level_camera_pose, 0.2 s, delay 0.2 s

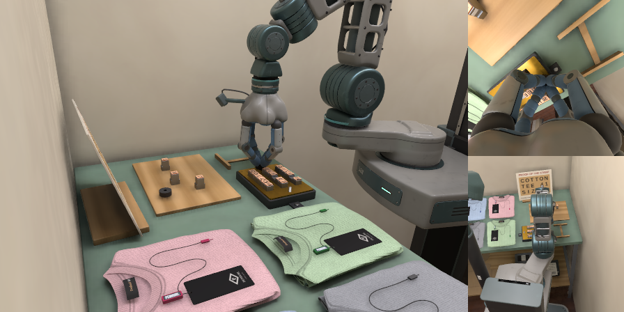R 71 304 743, 0 100 1, 83 -1 55, 6, tips 0 -13 155, 12 0 156, 0 12 156, -12 0 155. Base. Camera 353, 1 37 93, 100 -2 0
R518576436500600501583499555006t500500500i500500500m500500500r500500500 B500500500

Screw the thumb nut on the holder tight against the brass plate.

R518576436500600501583499556000t500516490i474500482m500473481r525500483
